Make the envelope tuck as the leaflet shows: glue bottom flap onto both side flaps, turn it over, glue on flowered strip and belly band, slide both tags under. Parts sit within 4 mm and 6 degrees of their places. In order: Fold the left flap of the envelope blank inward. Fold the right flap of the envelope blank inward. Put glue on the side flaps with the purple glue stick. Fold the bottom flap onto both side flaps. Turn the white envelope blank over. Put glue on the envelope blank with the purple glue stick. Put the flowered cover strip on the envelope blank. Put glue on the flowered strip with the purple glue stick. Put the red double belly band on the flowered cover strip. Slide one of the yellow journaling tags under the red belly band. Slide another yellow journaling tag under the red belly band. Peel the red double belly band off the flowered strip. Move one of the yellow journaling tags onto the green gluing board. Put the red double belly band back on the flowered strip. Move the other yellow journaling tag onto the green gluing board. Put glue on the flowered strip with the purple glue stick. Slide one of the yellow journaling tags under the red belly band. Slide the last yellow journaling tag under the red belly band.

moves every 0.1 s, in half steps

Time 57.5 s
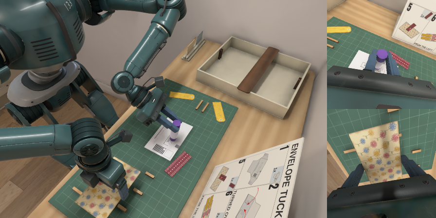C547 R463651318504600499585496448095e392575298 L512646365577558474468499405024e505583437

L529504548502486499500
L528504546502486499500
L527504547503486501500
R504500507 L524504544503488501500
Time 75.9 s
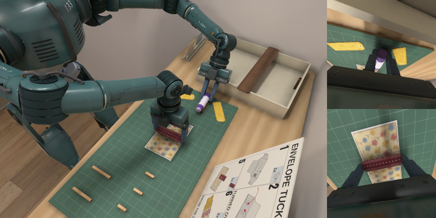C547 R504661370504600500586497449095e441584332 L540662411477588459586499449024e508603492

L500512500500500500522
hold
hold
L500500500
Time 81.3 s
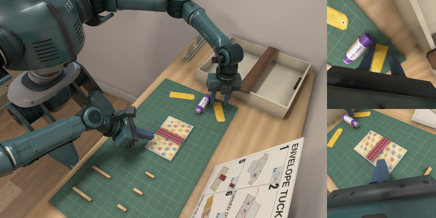C547 R490656362573565521529498404000e399600299 L551663405501600500600500502041e512596468

L499518498
L500512500
hold
L500504500500500500491
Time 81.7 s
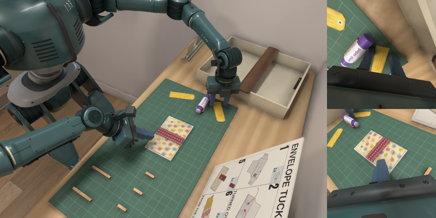C547 R490656362573564521529498404000e399600299 L551666405501600500600499502041e512597468

hold
L503504501500500500500
L501504502
hold
hold
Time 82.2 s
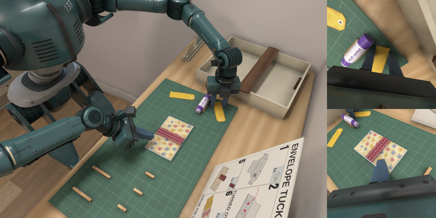C547 R490656362573564521529498404000e399600299 L551666405500600499600500502033e512597468

R499510498 L497476499
R499520498 L492448495500502500500
R499524498499502498500 L476444484499512498500
R500522500 L459460476499526498500
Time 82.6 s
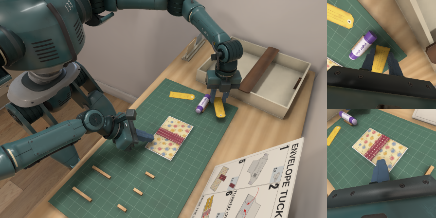C547 R490660362574564521529498404000e399603299 L548658404501600499600499498033e512594469

R501522497 L442478463499542498500
R501522497 L428492455501552497500
R499514498 L420498450501556497500
R497506499499500503500 L421502452499552498500
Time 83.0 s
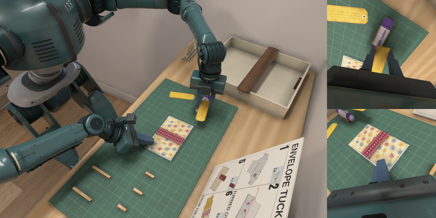C547 R490663362574564520529497404000e398606299 L534655394503600499593497463033e512592467

Re504492500 L433512459499534498500
R500506500 L449520470500516500500
L472514482
L491506494
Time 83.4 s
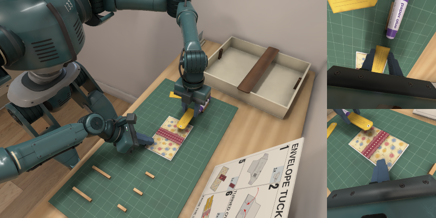C547 R490663362574564520529497404000e399605299 L522658388503600498585496448033e512593463

hold
hold
L503516501503500498500
L503530501507500496500
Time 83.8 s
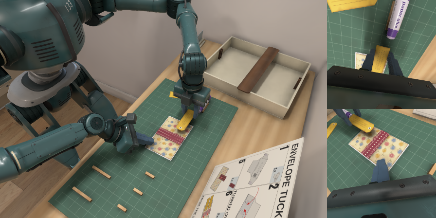C547 R490663362574564520529497404000e399605299 L522659388504600499585496448033e512594462

L501530497505500497500
L497522495
L493512488
L489504481
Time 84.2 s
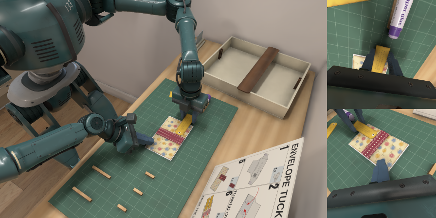C547 R490663362574564520529497404000e399605299 L521664386505600501585496448033e511596459

L489500478498500501500
L489502478
L488502477497502502500e497496480
L488502477
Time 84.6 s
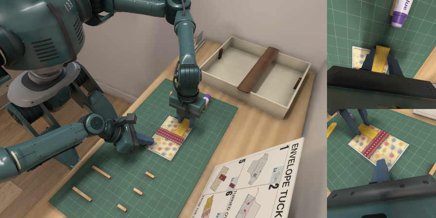C547 R490663362574564520529497404000e399605299 L519664381504600499585496447033e511596455

L489500478497500502500
L489502481
L489500481
L487500480
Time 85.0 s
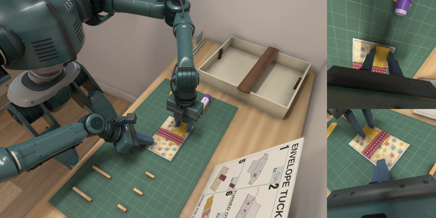C547 R490663362574564520529497404000e399605299 L516665377503600498585496447033e510596452

L487500480
L490500480498500501500
L490500480
L489500481
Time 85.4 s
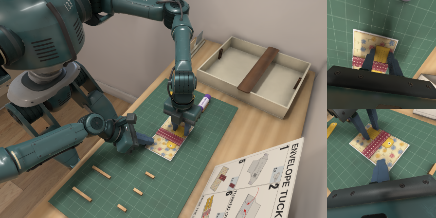C547 R490663362574564520529497404000e399605299 L514665373503600498585496448033e509597448

L493500488
L498500497500500500503
hold
hold
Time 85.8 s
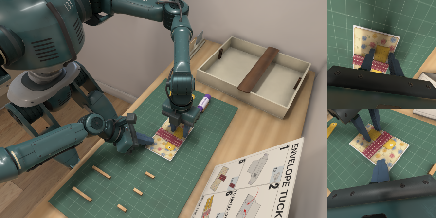C547 R490663362574564520529497404000e399605299 L513664371503600498585496447036e509597447

hold
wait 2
L501472506500496500500
L500448516500488500514
L497452537500460500500
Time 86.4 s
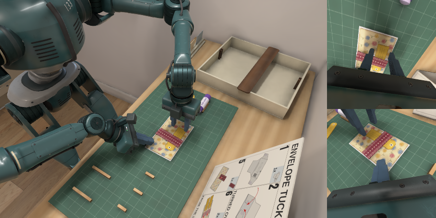C547 R490663362574564520529497404000e399605299 L513659373503600498587496451037e510594449

L494476555501432502500
L492490568499412503500
L491496573499402503500
L492498575499398503500
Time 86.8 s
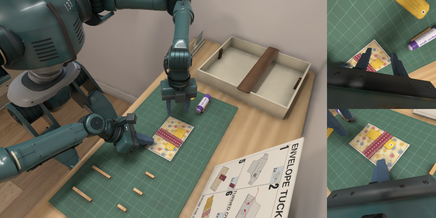C547 R490663362574564520529497404000e399605299 L511655387503600499599497511050e512592463

L493500577499398503500
L491500578499398503500e498494574
L491500578499396503500e494492574
L491500578500398504500
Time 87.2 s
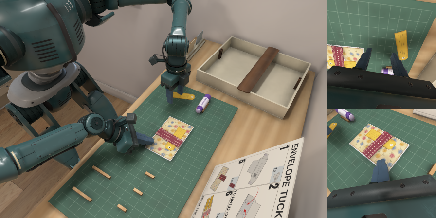C547 R490663362574564520529497404000e399605299 L509655406502600499555500583050e512591479

L491506578502408503500
L492516568501438502500
L494524555501468502500
L495516531501488502500
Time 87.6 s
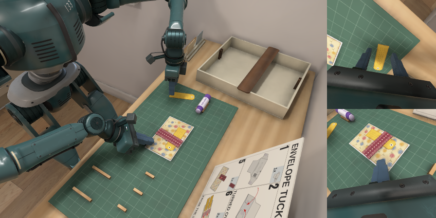C547 R490663362574564520529497404000e399605299 L508658420500600499518501598050e508593494

hold
hold
hold
hold
hold
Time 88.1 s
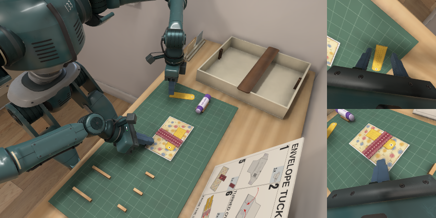C547 R490663362574564520529497404000e399605299 L508658420500600499518500598050e508593495

L502518499
L502534499
L502536499
L502528499
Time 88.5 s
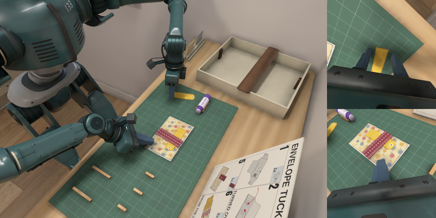C547 R490663362574564520529497404000e399605299 L508665420500600500518500598050e508595494

L500518500
L500512500
hold
hold
L500504500500500500481
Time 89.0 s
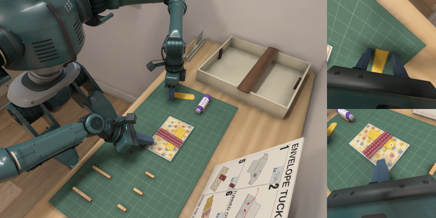C547 R490663362574564520529497404000e399605299 L508666420500600500518500598050e508596494

hold
hold
hold
hold
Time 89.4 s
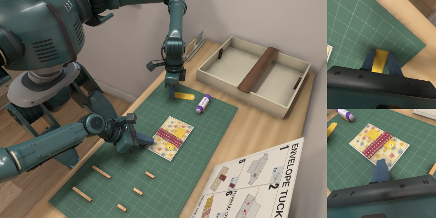C547 R490663362574564520529497404000e399605299 L508666420501600500518500598033e508596494

hold
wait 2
L501480497
L503458493500504500500
L504454491500514500500
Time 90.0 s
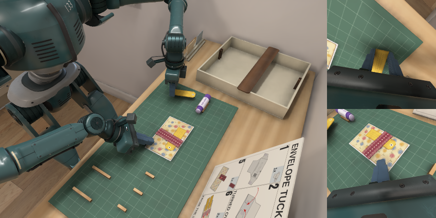C547 R490663362574564520529497404000e399605299 L508660419501600500521500598033e508595494

L503464486502526499500e505478490
L506476480502546499500e507482481
L508484474500564500500e508490474
L508492471499578498500e508494474
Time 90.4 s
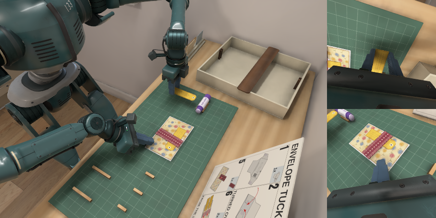C547 R490663362574564520529497404000e399605299 L509655415501600500557499582033e509591490

L508496471501586497500
L508498471501586497500
L507498470500584500500
L508500471500582500500
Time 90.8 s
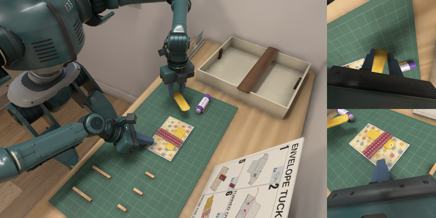C547 R490663362574564520529497404000e399605299 L511655408502600499595498532033e511591484

L508500471499582498500
L511500468501592497500
L510502463501596497500e506496468
L510506466501580497500e503494467
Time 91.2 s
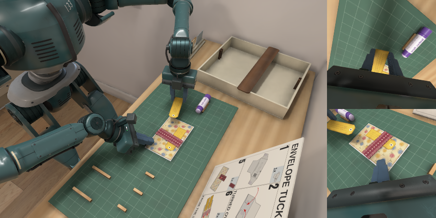C547 R490663362574564520529497404000e399605299 L513655401503600498594496465033e512591478

L510508470499556498500
L509514469500532500500
L507518470500514500500
L505514481
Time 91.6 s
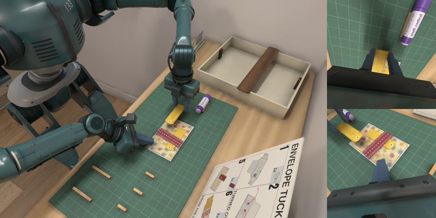C547 R490663362574564520529497404000e399605299 L515658395503600498584496446033e512592471

hold
hold
hold
L509514492505510497500
L515528486509518495500
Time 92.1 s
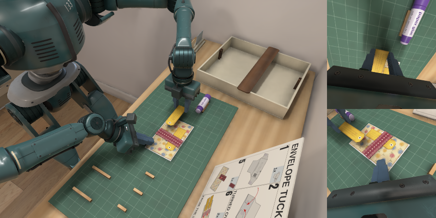C547 R490663362574564520529497404000e399605299 L516660394504600499583496444033e512593469

L509530488507514496500
L501522490
L492512486498502501500
L487504482
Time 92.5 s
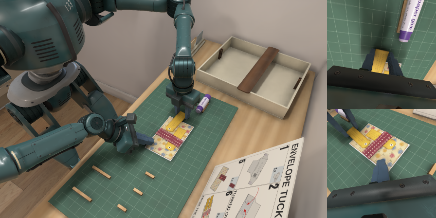C547 R490663362574564520529497404000e399605299 L516664391505600501579496438033e512595464

L485500479498498501500
L483500480498496501500
L482502483498496501500
L481502484498494501500
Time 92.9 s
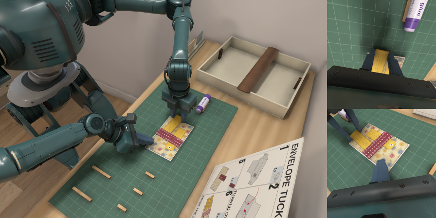C547 R490663362574564520529497404000e399605299 L512665387505600500580496440033e512595461

L481502481497494502500
L483502480
L486502481498498501500
L486502481
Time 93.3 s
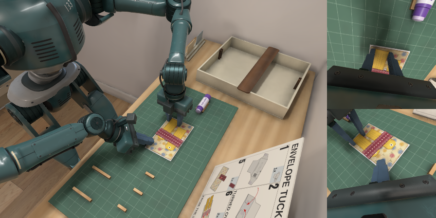C547 R490663362574564520529497404000e399605299 L508665383504600498582496443033e511596457

L486500478498500501500
L489500481
L493500488
L498500497500500500503
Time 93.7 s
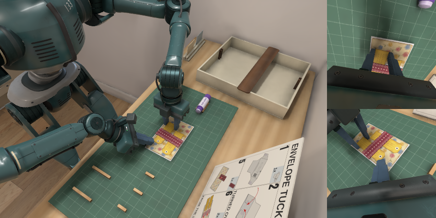C547 R490663362574564520529497404000e399605299 L506665379503600498582496443033e511597454

hold
hold
hold
R501484494 L500482500497498502464
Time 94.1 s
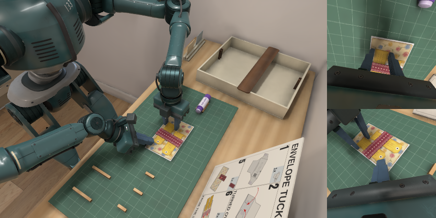C547 R490663362574565520529498404000e399605299 L506665379503600497582496443036e511597454

R505464492496496505500 L499466503492494502500
R508460490489486513500 L497468507480484505500
R509474488482478525500e545394512 L495482508467474508500e505502535
R512486485477472531500 L497492507459466509500e503516585
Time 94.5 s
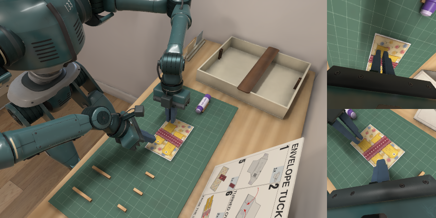C547 R492656359562575522541493409000e404590300 L505659380501598480590491457002e512595463

R514492480472468534500e554412535 L497492507452462510500e496526596
R512492478471466537500e549452534 L497492511453462512500
R511498479466460544500e562472544 L498494508452462510500
R513502476460452553500 L498498508451458511500
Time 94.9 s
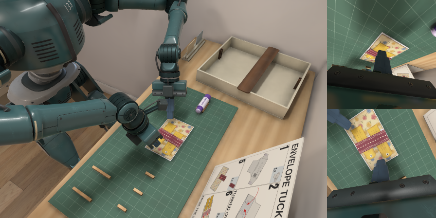C547 R494655355536592516563488423000e416577308 L505657382503587450598488485000e510601483

R512504478463454551500 L497498511447456514500
R511506479472464538500 L497498511447458514500
R512516478481478523500 L495496508465474508500
R512528478491488512500 L498498504485490502500
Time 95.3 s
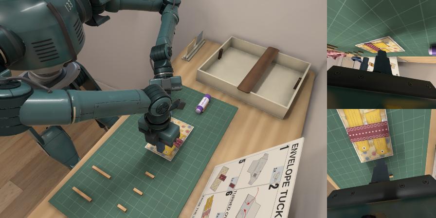C547 R497657351505600500584496446000e430577319 L504657384514566426599497516000e504610499

R507524484
R503510493
hold
R500500500
R500502500
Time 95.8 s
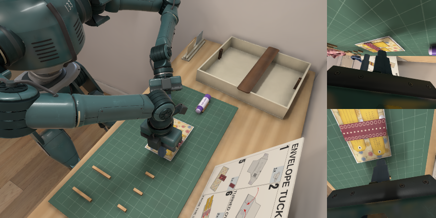C547 R498660349503600500585497447000e431579320 L504657384515564425599497517000e503611500

R500510500499500498500 L500512500
R501522502 L500526500502500499500
R501524502 L501534502
R503516501 L501534502502498499500
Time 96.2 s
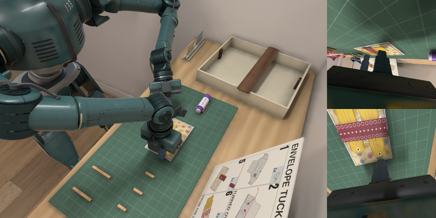C547 R498664349504600499585496447000e432581321 L504661384515565425599497517000e503613499

R503508505 L500524500
R505502509
R506500510
R509500511
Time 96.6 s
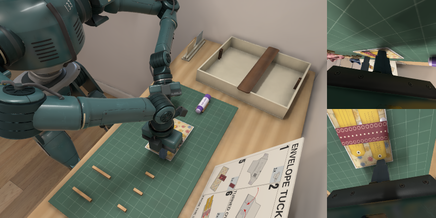C547 R499665350504600499585496447000e433582322 L504663384516565425598496517000e502614499

R509500511
R507500512
R506500510
R506500510
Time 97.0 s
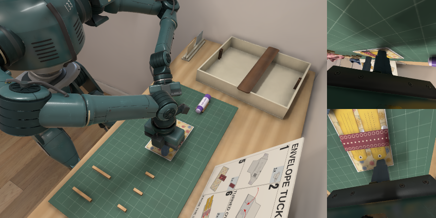C547 R501664353504600499585496447000e435583324 L504663384516565425598496517000e502615499

hold
hold
R501492497
R500480496
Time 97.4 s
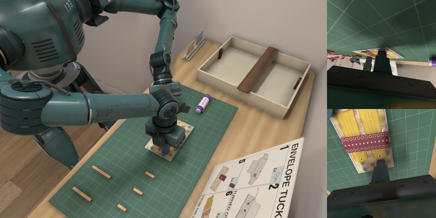C547 R501664354504600499585496447000e435582324 L504663384516565425598496517000e502615499

R498482497
R499492498
hold
hold
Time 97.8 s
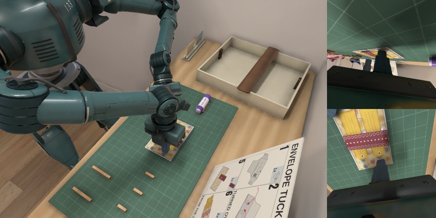C547 R501661353504600499585496447000e434581324 L504663384516565425598496517000e502615499

R500480500 L502484503503502501500
R496460498503500498540 L504462507506508501540
R485458491514500492540 L515454512507520500540e512440509
R473466483525500487540 L525462522510532501540e509432515
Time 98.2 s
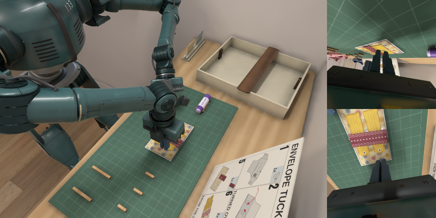C547 R500656353506600501585496447003e430578320 L505658385512567426599496513008e504608500

R469472479532500483540 L533464527512540500540e502454515
R466474479535500481540 L532468530512544500540
R463476478537498480540 L530470531512546500540
R459476476541498479540 L534468533512550500540
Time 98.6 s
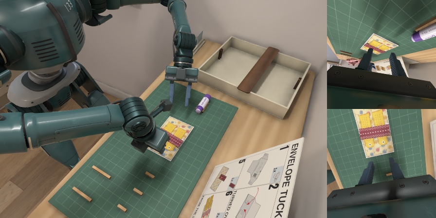C547 R492649347521594528585497447043e412581305 L513650392488574434598496478048e504600502

R450474472548498475540 L539462537514558501540
R456476473543498478540 L533466534513554499540
R476486484523500488540 L515480517506530499540
R496496498507500496540 L503496505503508501535
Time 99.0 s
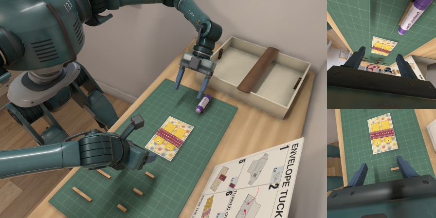C547 R484644342533579552585499447075e393589296 L519644398468579447585499447080e507598496

hold
R500502500
hold
hold
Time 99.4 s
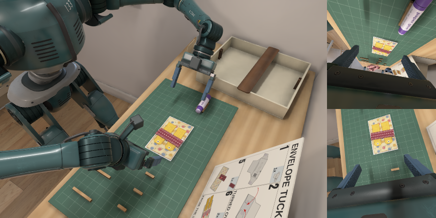C547 R484644342534578553585499447110e393590296 L519644399468579448585499447110e507598496

L499502498
R498502501
hold
hold
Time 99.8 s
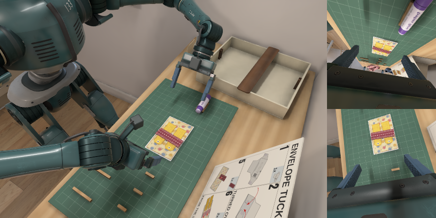C547 R484644342534578553585499447110e393590296 L519644398468579448585499447110e507598496

hold
R531516512478500514460e565468521 L488520472493480500460
R560530524453502527460 L475542445485462502460
R574534532442502531460 L474550439483460503460
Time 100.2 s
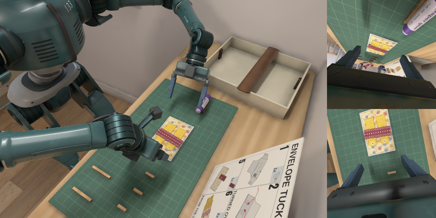C547 R492648346523591534585499447092e406584301 L516650391477575438593497463096e506601497

R570536530443502530460 L474546443487466501460
R565534526450502526460 L475544452491478501460
R561534526459500521460 L481540465496490500460
R551536522475500513460 L490524480498498501467
